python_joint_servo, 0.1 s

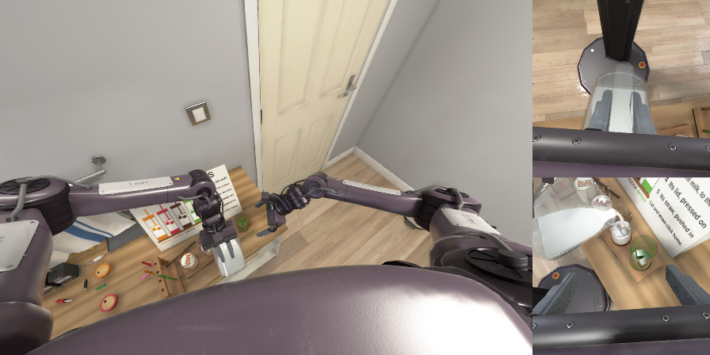R joints 40 47 -75 102 -43 -7 38, 397 -34 215, 5 63 -78, 100 -9 0, 110. L joints 74 30 -110 97 -70 16 -12, 281 95 227, -55 -12 -83, -21 98 0, 22. Torso joints 943. Base. Camera 128 -13 883, 57 -10 -82, -18 -98 0
right.servo_j([0.692, 0.820, -1.302, 1.773, -0.745, -0.121, 0.655])
right.gripper.move(0.110)
left.servo_j([1.290, 0.526, -1.928, 1.699, -1.227, 0.275, -0.212])
left.gripper.move(0.022)
torso.move(0.943)
base.move(0.000, 0.000, 0.000)

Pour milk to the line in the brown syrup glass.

right.servo_j([0.690, 0.820, -1.303, 1.774, -0.742, -0.122, 0.653])
left.servo_j([1.290, 0.527, -1.927, 1.700, -1.227, 0.274, -0.211])
left.gripper.move(0.000)
